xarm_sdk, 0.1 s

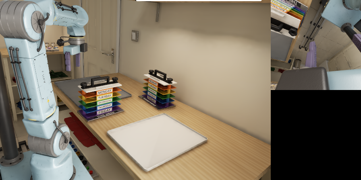R 246 189 315, -1 -1 -100, -75 -67 1, 72. Base. Camera -80 -673 546, 57 74 -36, 81 -59 6
arm.set_servo_cartesian([246.1, 189.0, 314.6, 179.3, 0.2, -48.2])
arm.set_gripper_position(850)
base.move(0.0, 0.0, 0.0)

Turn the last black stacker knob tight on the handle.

finish()
